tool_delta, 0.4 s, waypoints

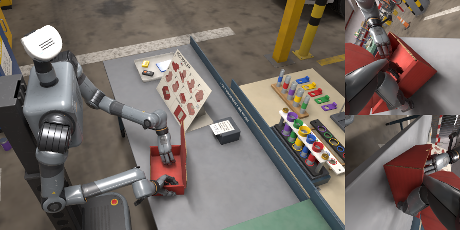R 0 1325 794, 74 66 -8, -3 15 99, 8, tips 15 36 123, 25 60 123, 6 62 124, -14 59 120. L -28 1328 1006, 29 96 7, -5 -6 100, 71, tips 17 -2 123, 27 -89 125, 6 -90 125, -16 -84 121. Base. Camera 1353, 0 71 70, 100 0 0

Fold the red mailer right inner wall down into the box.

R504498507499496499497t500499500i500499500m500500500r500499500 L502503508498501502492t500493501i500502500m500502500r500500500
